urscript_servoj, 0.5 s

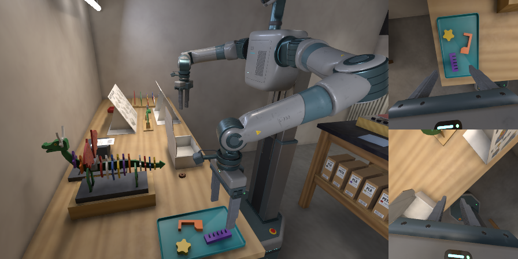R joints 73 49 -87 126 -105 89 -48, 478 -220 1092, 0 0 -100, -82 -57 0, 44. L joints 79 69 -105 84 89 -65 17, 556 575 1009, 0 0 -100, 3 -100 0, 99. Torso joints 937. Base. Camera 786 983 1478, -28 -87 -40, -96 29 4
servoj([1.2811, 0.8553, -1.5127, 2.1930, -1.8239, 1.5459, -0.8443]) # right
rq_move(167) # right
servoj([1.3874, 1.2048, -1.8246, 1.4698, 1.5475, -1.1353, 0.3051]) # left
rq_move(57) # left
set_torso([0.937])
set_base([0.000, 0.000, 0.0000])

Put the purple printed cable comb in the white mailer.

servoj([1.2790, 0.8556, -1.5140, 2.1935, -1.8269, 1.5445, -0.8439]) # right
servoj([1.2097, 1.0872, -1.8607, 1.2972, 1.5641, -0.9339, 0.2653]) # left
rq_move(148) # left
set_torso([0.938])
set_base([0.000, 0.000, 0.0003])
